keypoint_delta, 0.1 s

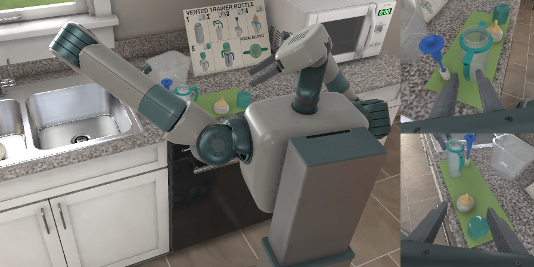R 234 839 1406, -76 65 5, 5 -1 100, 76. L -96 910 1324, 52 64 56, 76 -6 -64, 34. Base. Camera 1008, 2 62 78, 100 -3 0

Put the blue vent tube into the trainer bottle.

R500500499 L484458489506498496499495507 B500500500
